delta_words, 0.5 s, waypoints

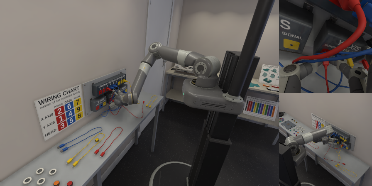R -189 578 1099, -59 46 66, 51 -43 75, 10, tips 0 -17 175, 30 94 176, 0 16 178, -30 95 176. Base. Camera 1523, 2 41 91, 100 -6 0

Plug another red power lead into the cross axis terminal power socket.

R left 4 up 1 away 1 tipaway 0 open 10t500494502i500531481m500505500r500527483 B500500500
